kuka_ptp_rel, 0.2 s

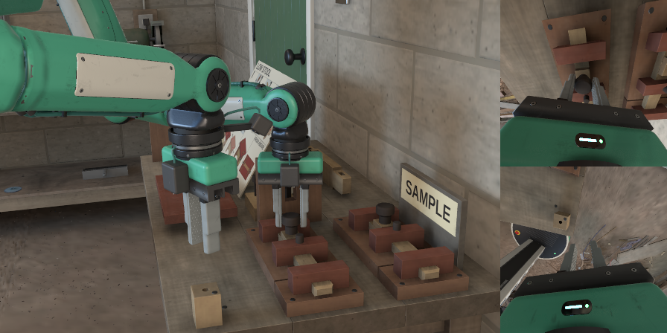R joints 51 44 -83 106 -123 78 16, 486 -197 167, 0 1 -100, 74 -67 0, 28. L joints 19 -3 -21 76 4 -95 117, 564 92 79, 0 0 -100, 100 10 0, 32. Torso joints 871. Base. Camera 698 -900 495, -19 93 -30, 98 19 -4

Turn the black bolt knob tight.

R: PTP_REL {A1 -0.02, A2 0.07, A3 0.01, A4 0.05, A5 0.00, A6 -0.04, A7 -0.01}
L: PTP_REL {A1 1.95, A2 3.72, A3 -5.90, A4 -0.25, A5 5.80, A6 0.60, A7 -20.56}
L: GRIP(0.0)
